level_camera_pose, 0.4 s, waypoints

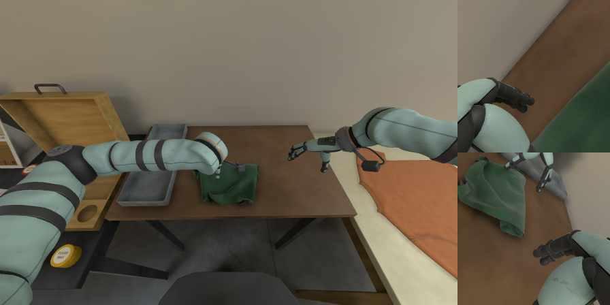R 242 380 290, 0 100 0, -86 0 50, 81, tips 12 -10 103, 18 89 104, 3 89 106. L -36 419 316, 0 100 3, -1 3 -100, 81, tips 13 10 103, 18 -88 105, 3 -89 106. Base. Head 0 39. Camera 480, 0 75 66, 100 0 0
R561595322500600500414500550081t500500500i500500500m500500500 L491605329500600503499503400081t500500500i500500500m500500500 B500500500 E500500

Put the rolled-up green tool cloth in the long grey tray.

L491610329500600503499503400080i500499500
